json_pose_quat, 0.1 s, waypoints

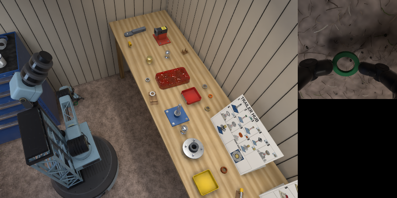R 113 814 38, 0 0 -100, 87 49 0, 41, tips 0 -36 158, 30 97 175, 0 28 160, -30 100 174. Base. Camera 250 -709 2212, 26 46 -85, 89 -45 3
{"arm": {"position": [0.113, 0.814, 0.038], "rotation": [0.002, 0.503, 0.864, 0.000], "gripper": 0.041, "thumb": [0.000, -0.036, 0.158], "index": [0.030, 0.097, 0.175], "middle": [0.000, 0.028, 0.160], "ring": [-0.030, 0.100, 0.174]}, "base": [0.000, 0.000, 0.000]}

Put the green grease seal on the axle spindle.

{"arm": {"position": [0.113, 0.814, 0.048], "rotation": [-0.001, 0.500, 0.866, -0.003], "gripper": 0.026, "thumb": [0.000, -0.031, 0.156], "index": [0.030, 0.096, 0.175], "middle": [0.000, 0.022, 0.157], "ring": [-0.030, 0.095, 0.176]}}
